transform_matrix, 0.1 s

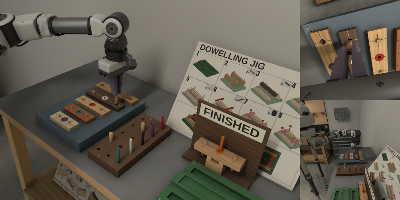R 693 -157 76, 0 1 -100, -99 12 0, 8. Base. Camera 44 -669 571, 73 43 -54, 53 -84 5
matrix: -0.115 -0.993 -0.004 0.693 -0.993 0.115 0.005 -0.157 -0.005 0.004 -1.000 0.076; gripper: 0.008
base: 0.000 0.000 0.000

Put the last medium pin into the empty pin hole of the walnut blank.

matrix: -0.116 -0.993 -0.003 0.692 -0.993 0.116 0.005 -0.158 -0.005 0.004 -1.000 0.068; gripper: 0.000
